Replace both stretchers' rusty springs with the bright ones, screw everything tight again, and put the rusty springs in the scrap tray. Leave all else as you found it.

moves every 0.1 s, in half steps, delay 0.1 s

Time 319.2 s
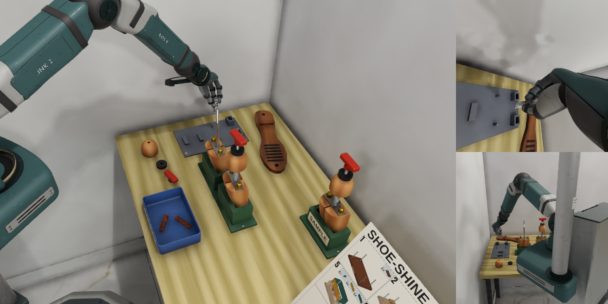C544 R501693515528596492530499595008t515535624i521557625m504559625e442581441

R503408411498510501500
R505408410498512501500m500498499
R505408410498512501500
R507408409498512501500
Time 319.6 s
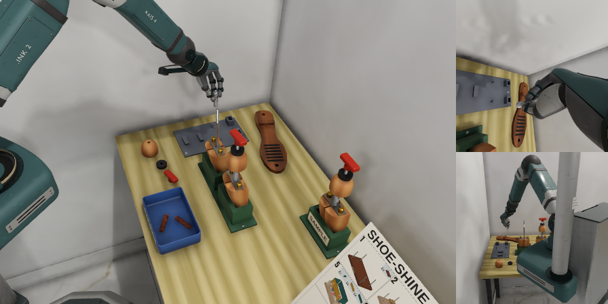C544 R501674496528596490537499593008t515535624i521557625m504559625e437560427

R507408409498512501500
R504414412498512501500
R506420419498512501500
R507438432498510501500
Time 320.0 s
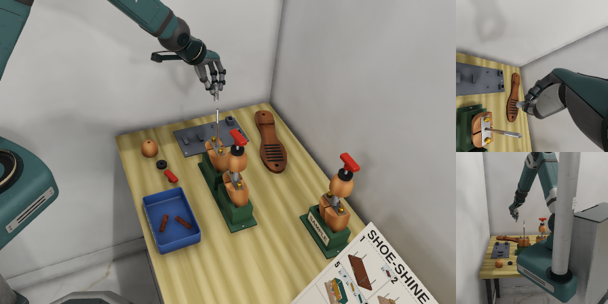C544 R502654477527596488545499589008t515535624i521557625m504559625e429545412

R505460447498508501500
R505494466498506501500
R504518481
R504518491
